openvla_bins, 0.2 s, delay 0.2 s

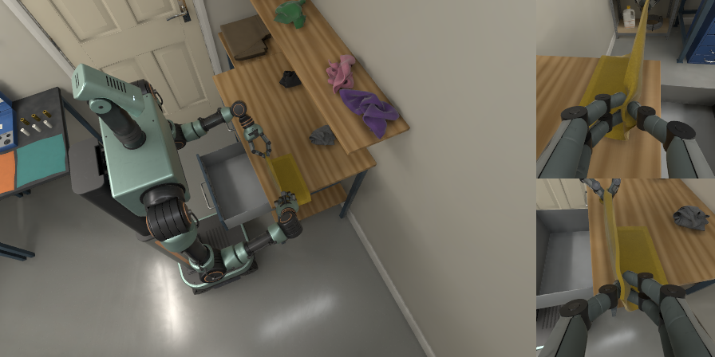R 72 78 1307, -3 -38 93, 96 -28 -8, 0, tips 0 -7 146, 12 5 147, -12 5 147. L -13 -114 1419, 49 82 30, -85 52 -5, 0, tips 0 10 146, 12 -7 147, -12 -5 147. Base. Camera 2148, -6 -44 -90

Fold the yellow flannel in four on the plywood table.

138 126 134 125 123 134 0 128 128 128 128 128 128 128 128 128 139 126 133 124 121 128 0 128 128 128 128 128 128 128 128 128 128 128 128
